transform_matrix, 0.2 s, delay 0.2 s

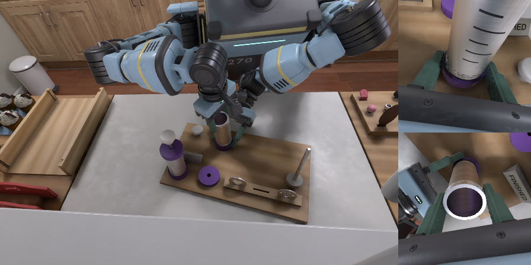R 444 -159 136, -12 10 -99, 69 -71 -16, 52. L 431 -146 27, 69 -52 -50, -61 -80 -1, 59. Base. Camera 889 -190 628, -64 -5 -77, 4 99 -9
right matrix: 0.713 0.691 -0.118 0.444 0.701 -0.705 0.105 -0.159 -0.011 -0.158 -0.987 0.136; gripper: 0.052
left matrix: 0.395 -0.605 0.691 0.431 -0.312 -0.796 -0.519 -0.146 0.864 -0.010 -0.503 0.027; gripper: 0.059
base: 0.000 0.000 0.000

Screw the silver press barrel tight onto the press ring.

right matrix: 0.713 0.696 -0.084 0.443 0.701 -0.709 0.074 -0.159 -0.008 -0.112 -0.994 0.133; gripper: 0.040
left matrix: 0.394 -0.605 0.691 0.431 -0.311 -0.796 -0.519 -0.146 0.865 -0.011 -0.502 0.027; gripper: 0.044
